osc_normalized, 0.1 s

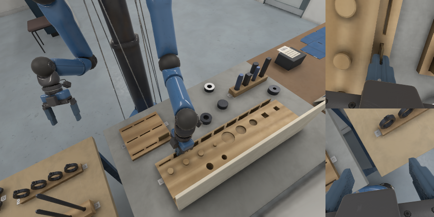R 416 -261 205, 50 0 -87, 0 -100 0, 94. L 584 187 55, 6 -16 -98, -94 -34 0, 3. Base. Camera 886 148 760, -62 0 -79, 15 98 -11

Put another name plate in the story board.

[0.000, 0.000, 0.000, 0.000, 0.000, 0.000, -1.00, 0.000, 0.000, -0.012, 0.000, 0.000, 0.000, 1.00, 0.000, 0.000, 0.000]
